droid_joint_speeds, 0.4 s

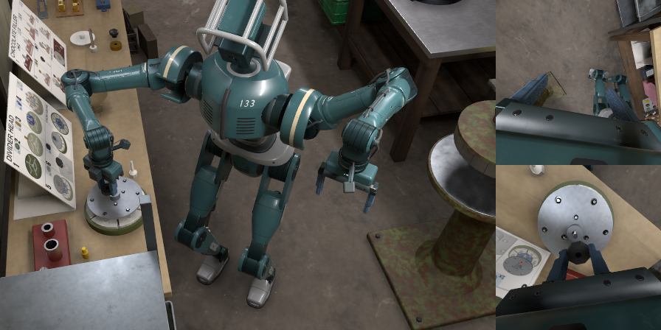R joints 81 58 -77 112 -93 97 -121, 422 -252 136, 0 -1 -100, 8 100 -1, 38. L joints 2 134 10 88 135 -100 6, 354 434 414, 0 0 -100, 0 -100 0, 110. Torso joints 379. Base. Camera 1233 567 1426, -62 -28 -73, -45 89 4

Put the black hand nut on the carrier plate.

[-0.03, 0.09, 0.01, 0.18, 0.01, -0.02, 0.09, 0.74, 0.00, 0.00, 0.00, 0.00, 0.00, 0.00, 0.00, 0.00, 0.000, 0.000, 0.000, 0.000]
